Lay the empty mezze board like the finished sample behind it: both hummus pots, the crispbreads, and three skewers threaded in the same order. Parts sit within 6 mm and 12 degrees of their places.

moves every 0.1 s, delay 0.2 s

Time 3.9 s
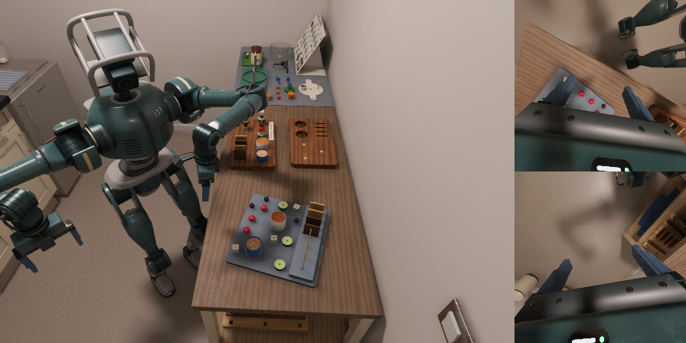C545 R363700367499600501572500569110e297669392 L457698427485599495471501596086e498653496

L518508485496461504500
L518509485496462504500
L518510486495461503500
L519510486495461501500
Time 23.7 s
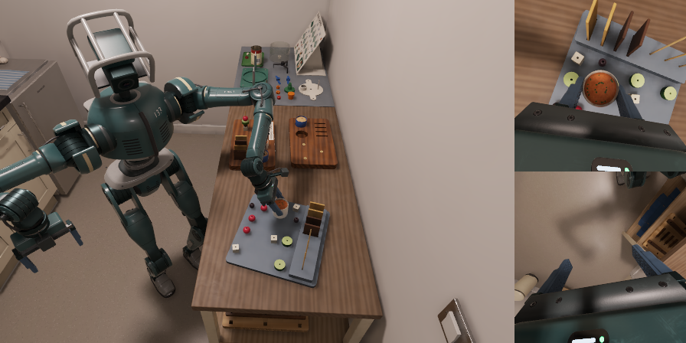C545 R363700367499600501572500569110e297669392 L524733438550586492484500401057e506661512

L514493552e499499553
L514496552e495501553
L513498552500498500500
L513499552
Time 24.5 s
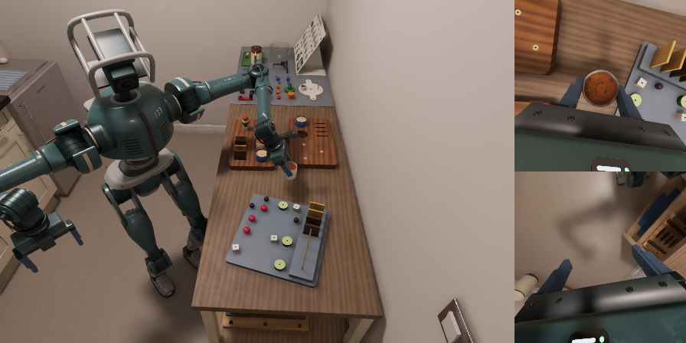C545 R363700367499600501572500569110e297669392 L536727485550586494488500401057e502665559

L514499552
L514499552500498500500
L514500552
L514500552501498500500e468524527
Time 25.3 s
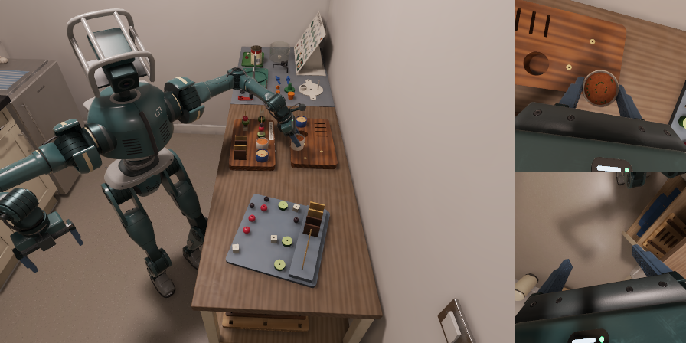C545 R363700367499600501572500569110e297669392 L548727531550587496492500400057e477685591

L514503552501498499500e480511509
L513506551e484510506
L513509548500499500500e486507505
L510513537500499500500e491504503
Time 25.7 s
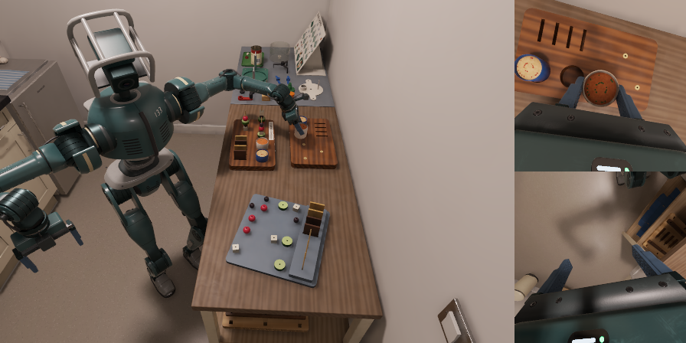C545 R363700367499600501572500569110e297669392 L554729554550587498495501400057e466690596

L506516523e494503502
L503515510e497502501
L501510503e499502500
hold
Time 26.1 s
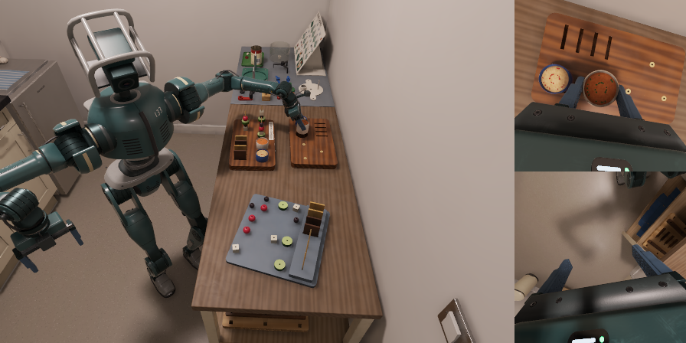C545 R363700367499600500572500569110e297669392 L558735568550587498496501400057e462692598

L499501500
hold
hold
L500499499
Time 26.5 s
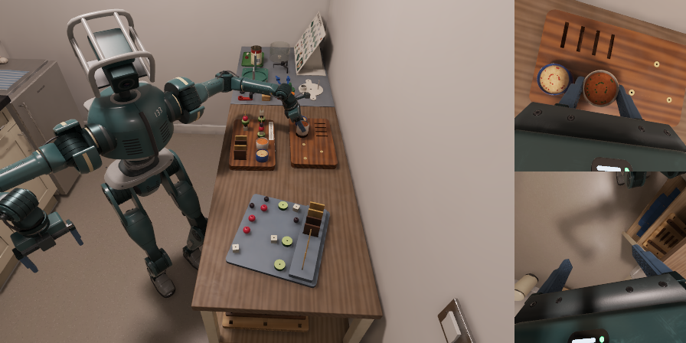C545 R363700367499600500572500569110e297669392 L558737568550587499496501400057e461693598

hold
L500501499
L500505500
L500508500
L500508500
L500505500
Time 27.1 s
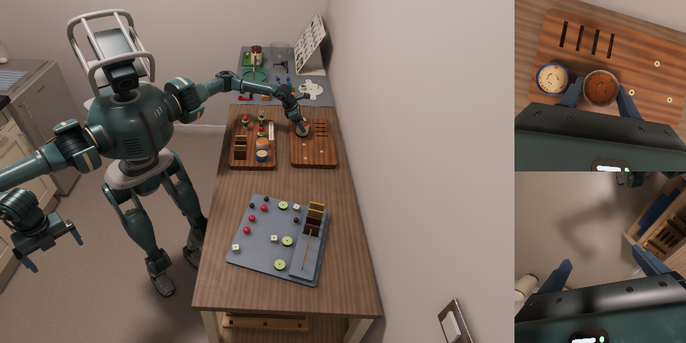C545 R363700367499600500572500569110e297669392 L558738568550587499496501400057e461693598

hold
hold
hold
L500505500
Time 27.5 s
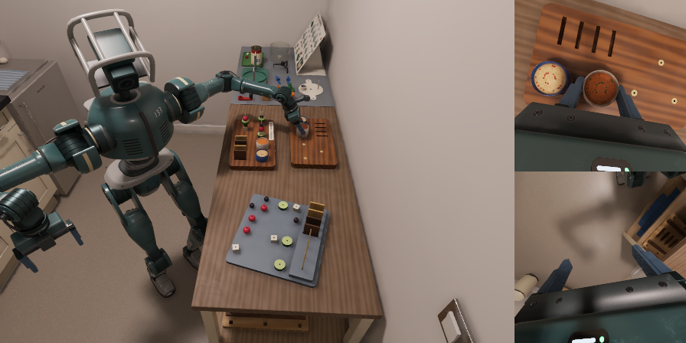C545 R363700367499600500572500569110e297669392 L558740568550587499496501400057e461693598

L500510500
L500510500
L500507500
hold
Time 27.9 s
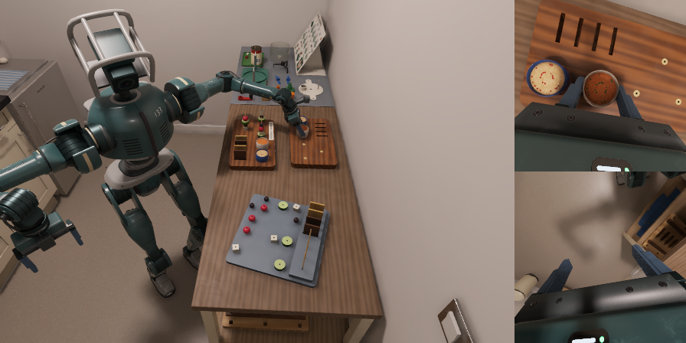C545 R363700367499600500572500569110e297669392 L558743568550587499496501400057e462693598

hold
hold
L500500500500500500515
hold
hold
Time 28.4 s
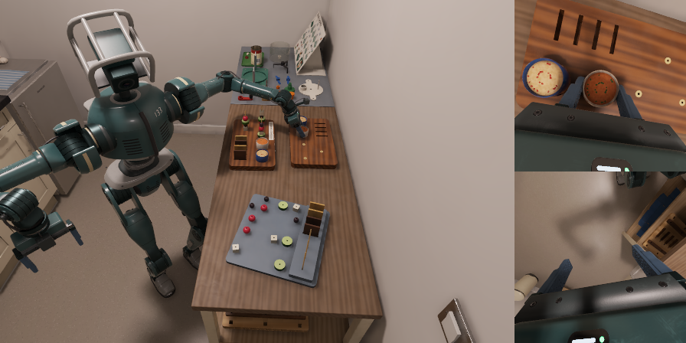C545 R363700367499600500572500569110e297669392 L558745568550587499496501400057e462693598

hold
L499495500
L499484500e499501500
L500474499
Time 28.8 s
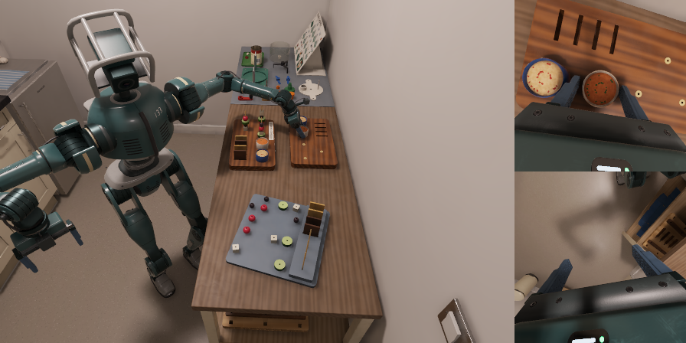C545 R363700367499600500572500569110e297669392 L558745568550587499496501400072e462693598

L500465498
L500468490e507496498
L499479477500501500500
L499489464500502500500
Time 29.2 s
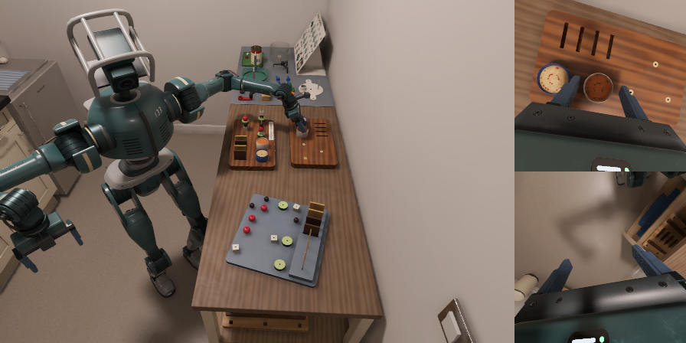C545 R363700367499600500572500569110e297669392 L558736568550587499496501400072e462692598

L498493453500502500500
L498495447500503500460
L498497445500503500460e526489486
L499498445500503500460
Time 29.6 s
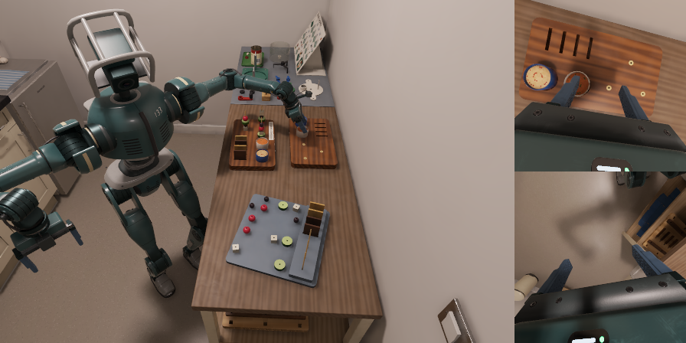C545 R363700367499600500572500569110e297669392 L558728556550587498494501400072e468688596

L499498445499503500465
L497500445499503501500
L498499445500503500500
L498499445500503500500
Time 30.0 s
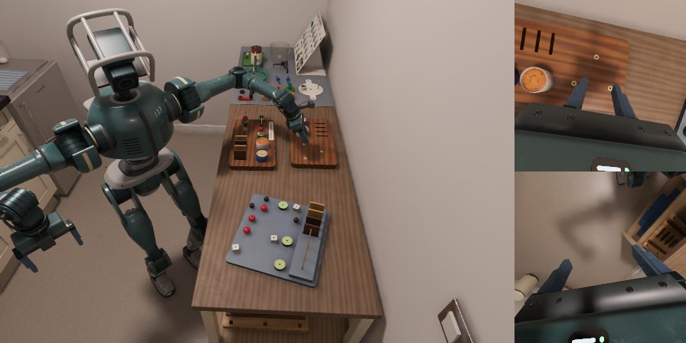C545 R363700367499600500572500569110e297669392 L557726529550586495489501401039e480681588

L498499446500504500500
L498499445500504500500
L498499445499503500500
L498499445499503500500
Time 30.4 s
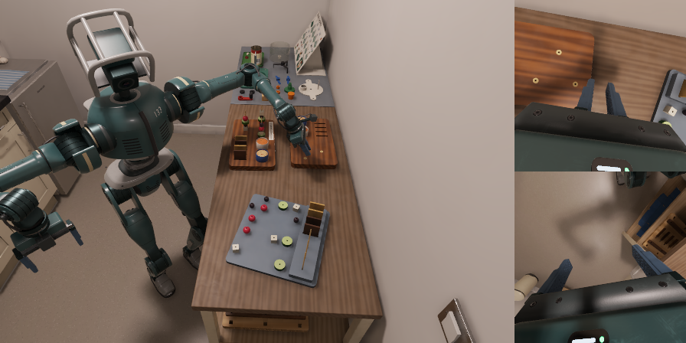C545 R363700367499600500572500569110e297669392 L556726508550587493486501401022e494671575

L498499446500503500500e518482454
L498498445500503500500e515483451
L499498445500503500500e511487452
L498499446500503500500
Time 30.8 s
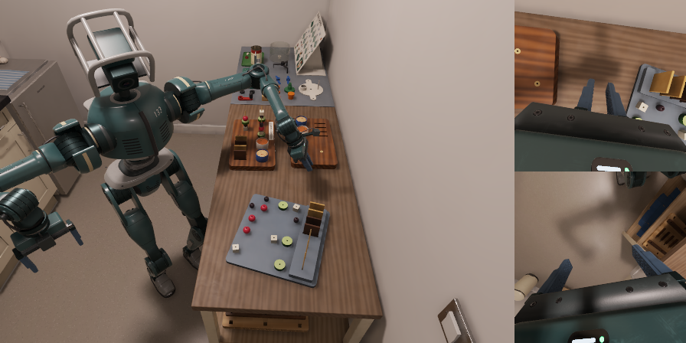C545 R363700367499600500572500569110e297669392 L555726481549587491480501402022e503664555

L498499446499503500500
L498499445499503500500
L498499445500503500500
L498499445500504499500
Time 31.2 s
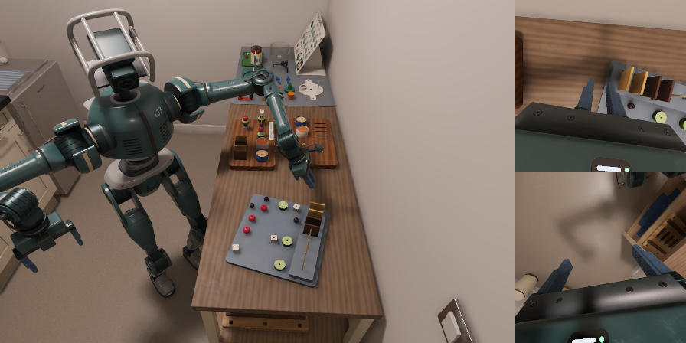C545 R363700367499600500572500569110e297669392 L555725457549587488476500403022e507660533

L499501447500504499500
L499506457499503500500
L499511471
L500511487
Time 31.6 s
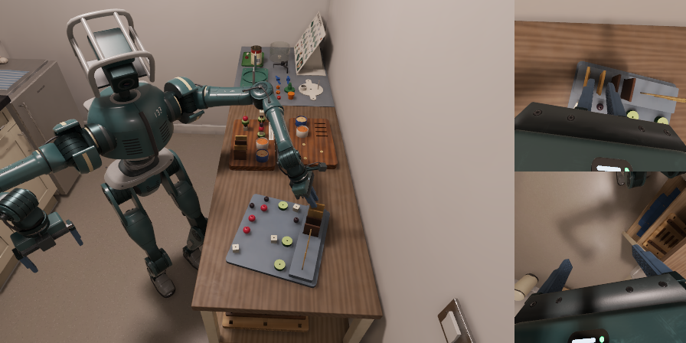C545 R363700367499600500572500569110e297669392 L554725433548587486471501404022e505661511

L500505496
hold
hold
L501506501
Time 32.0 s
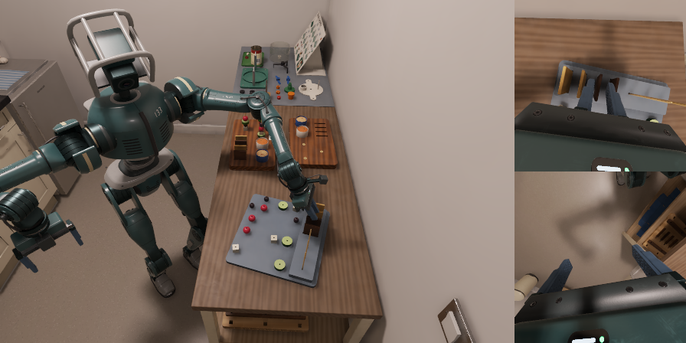C545 R363700367499600500572500569110e297669392 L553729425548587485470500405022e503665503

L501512501500500500497
L501515501
L500515500
L500515500500500500497
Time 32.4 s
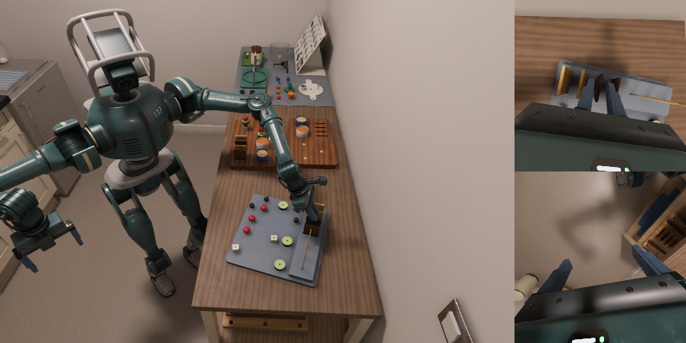C545 R363700367499600500572500569110e297669392 L554731425548586485470500405022e504666503

L500512500
L500507500
hold
hold
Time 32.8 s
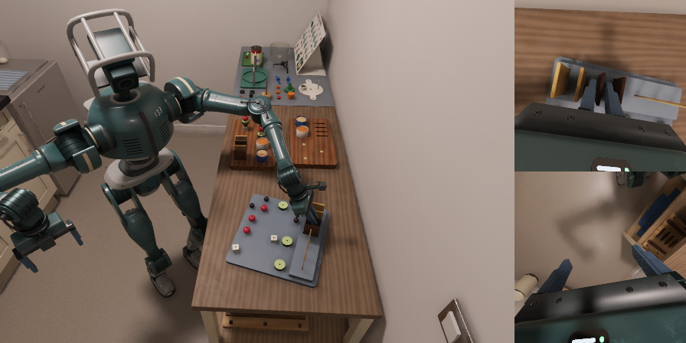C545 R363700367499600500572500569110e297669392 L554737425548586485470500405016e503669502

L500500500500500500497
hold
L500500500500500500497
hold
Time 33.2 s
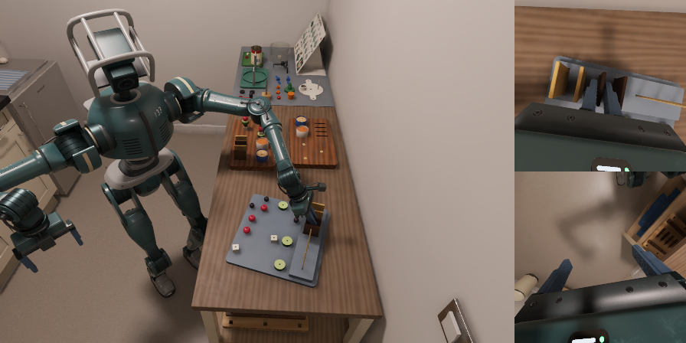C545 R363700367499600500572500569110e297669392 L554738425548586485470500405013e503669502

L500500500500500500497
hold
L500500500500500500497
hold
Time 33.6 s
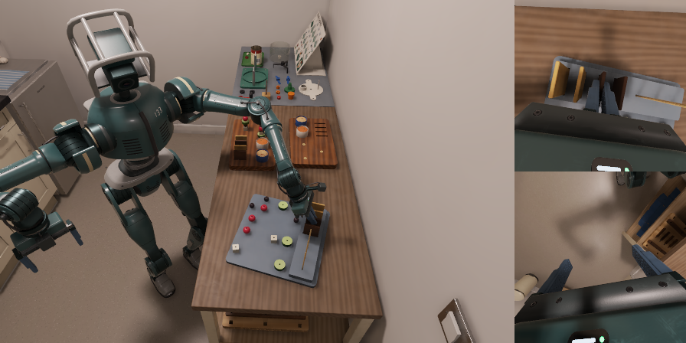C545 R363700367499600500572500569110e297669392 L554738425548586485470500405006e503669502

hold
L500500500500500500508
hold
hold
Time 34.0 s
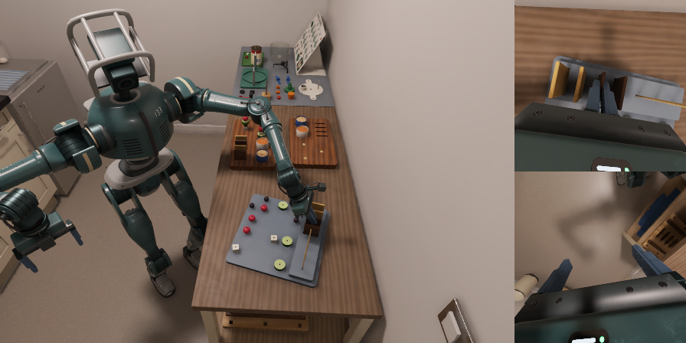C545 R363700367499600500572500569110e297669392 L554738425548586485470500405004e503669502

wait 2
L500491500e499491500
L500481500e500488501
L499471500e500484502
L500465502e500483506
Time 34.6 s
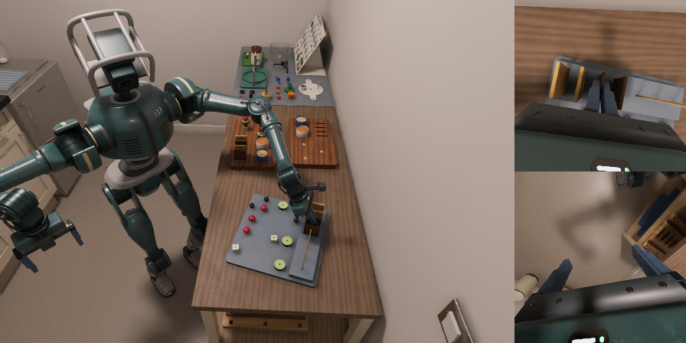C545 R363700367499600501572500569110e297669392 L554738426548587485470500405005e503668502

L502457509
L504455520
L506466534501498500500
L508480546501497501500
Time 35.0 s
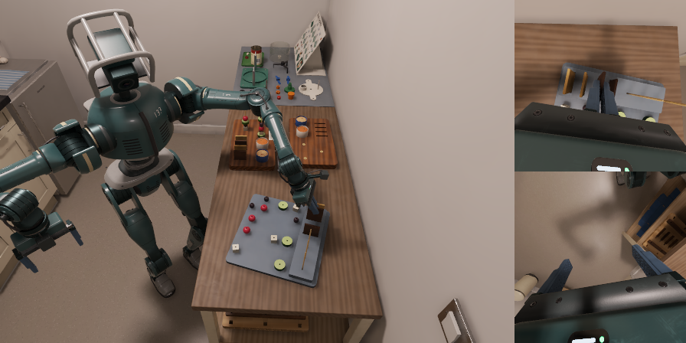C545 R363700367499600501572500569110e297669392 L554722427548586485470500405005e504661505

L509493552501497502500
L510499555500497502500
L509502554500497501500
L509503554501497501500
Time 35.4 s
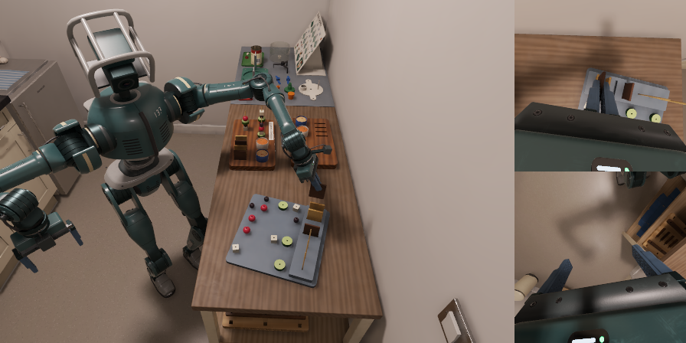C545 R363700367499600501572500569110e297669392 L557711445547587487473500404005e506656523

L509503554501498501500e495505544
L509502554500498502500e492505544
L509502555500497502500
L509503554501497501500
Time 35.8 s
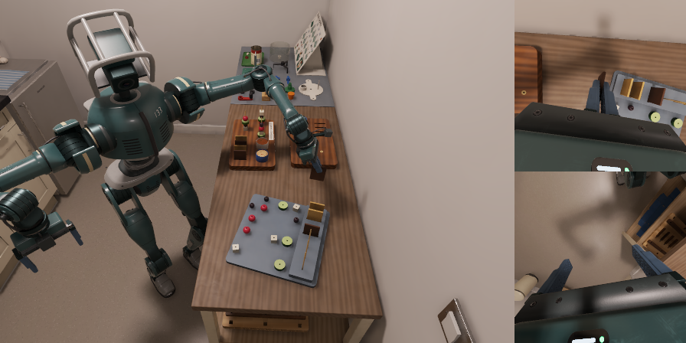C545 R363700367499600501572500569110e297669392 L561712469547588489477500403005e505658544

L510503554501497501500
L510502554500497501500
L510502555500497501500
L509502554501497501500
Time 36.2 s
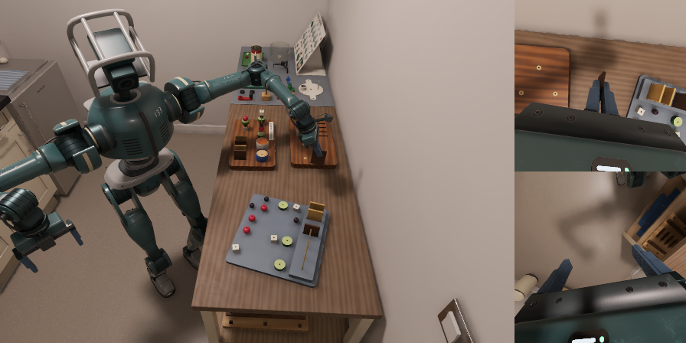C545 R363700367499600501572500569110e297669392 L564714490545589491480500402005e501663562

L510502554501497501500
L510502554501497501500
L509502555500498501500
L509502555500497501500
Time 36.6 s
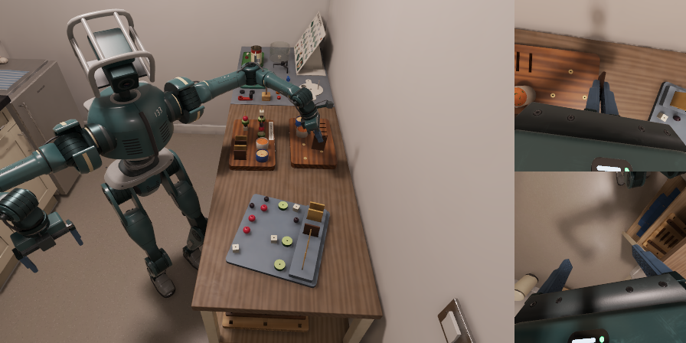C545 R363700367499600501572500569110e297669392 L569714517544590493485500401005e493670575

L509502554500497501500
L510503553501497501500
L510504554501497501500e490511508
L509506554501497501500e493511506
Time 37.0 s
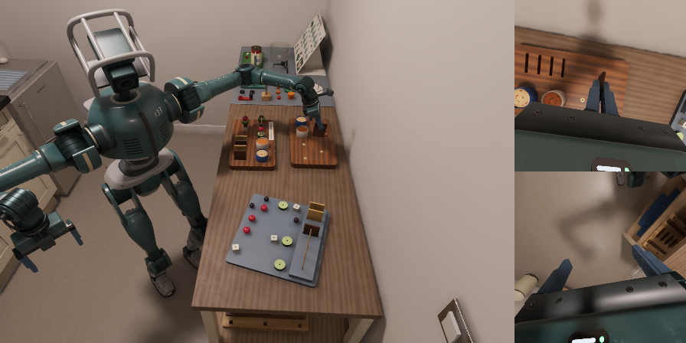C545 R363700367499600501572500569110e297669392 L573715541543590495489500401005e487676583

L509510554500498501500
L509514553500498501500
L509517550501497501500
L508521545501497501500
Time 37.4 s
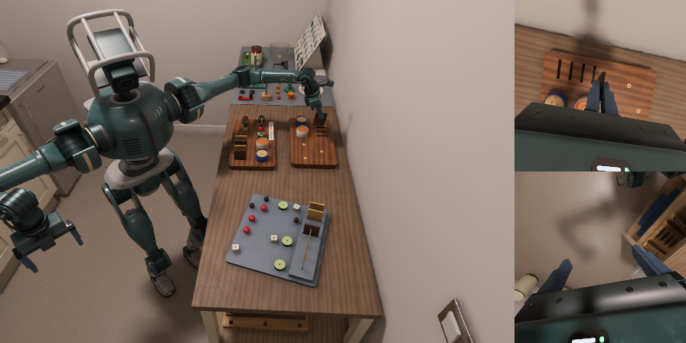C545 R363700367499600501572500569110e297669392 L577718565541591497493500400005e483680586

L507523533
L504521521
L502516510
L500511504500499500500
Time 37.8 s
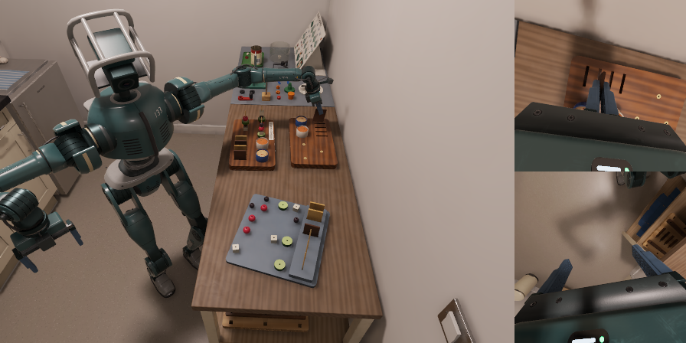C545 R363700367499600500572500569110e297669392 L580727584540592498496500400005e484680586

L500506501
hold
hold
hold
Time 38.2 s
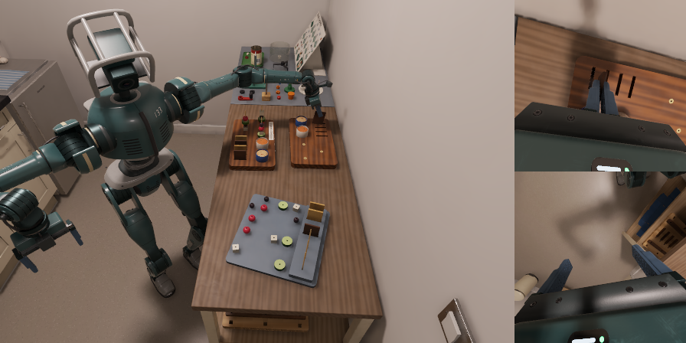C545 R363700367499600500572500569110e297669392 L581732587540592499497501400005e484680586

hold
L500500499
hold
L499500499
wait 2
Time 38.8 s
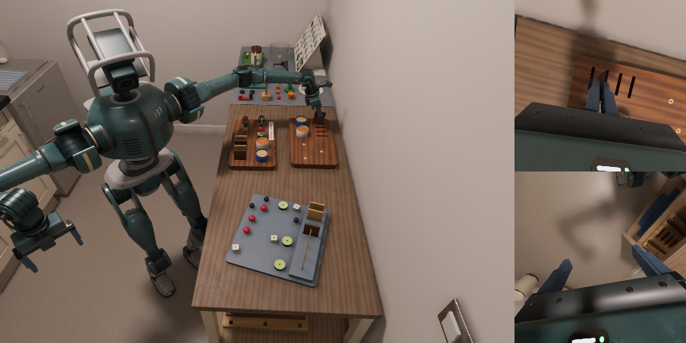C545 R363700367499600500572500569110e297669392 L581732586540592499497500400005e484680586

hold
L503500505
L506501510
L507503511
L507503508
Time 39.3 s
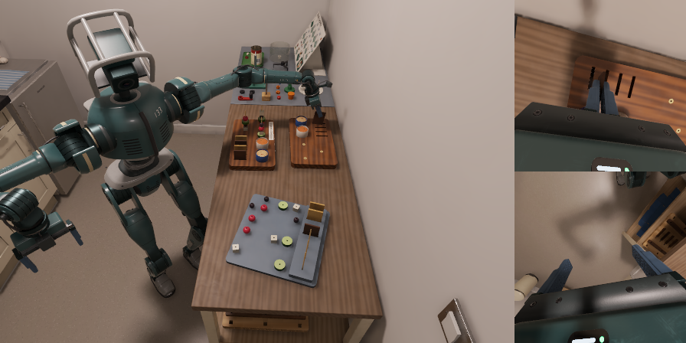C545 R363700367499600500572500569110e297669392 L581732587540592499497500400005e484679585

L505503505
L503504502
L504503501
L504501501
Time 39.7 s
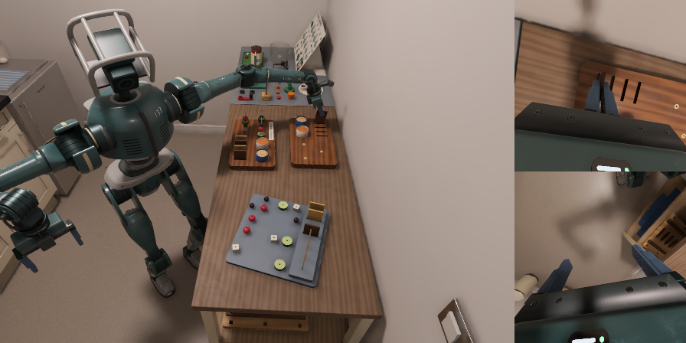C545 R363700367499600500572500569110e297669392 L584734591540592499497500400005e488677582

L504500501
L503501499500500499500
L499504499500500494500
L495505500500500489500
